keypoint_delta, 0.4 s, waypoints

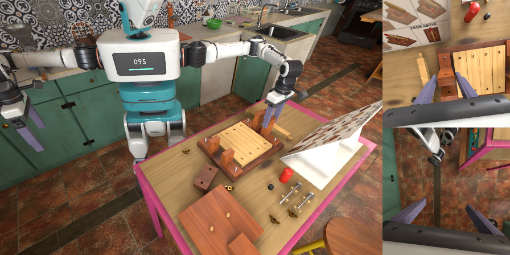R -574 503 491, 0 100 0, 48 0 -88, 128. L 373 551 640, 0 100 0, -82 0 -57, 60. Base. Camera 678, 1 68 73, 100 -1 0

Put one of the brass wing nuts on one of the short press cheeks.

R500500500 L500489500500501500500501500 B500500500
